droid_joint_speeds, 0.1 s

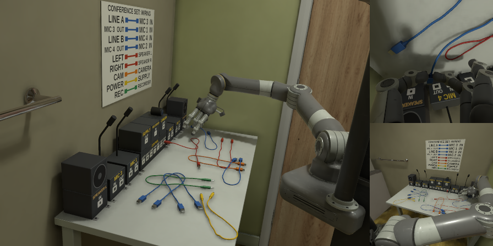R joints 41 75 84 70 -89 82 -112, 801 14 48, 24 29 -93, -44 88 16, 8, tips 0 -19 158, 30 96 176, 0 13 161, -30 95 176. Torso joints 562. Camera -395 1060 574, 74 -60 -30, -61 -79 7

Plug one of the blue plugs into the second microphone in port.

[0.01, -0.02, 0.08, 0.38, -0.02, -0.04, -0.03, 1.00, 0.000, 0.015, -0.005, 0.000, -0.009, 0.007, 0.000, -0.020, -0.010, 0.000, 0.000, 0.000, 0.003]
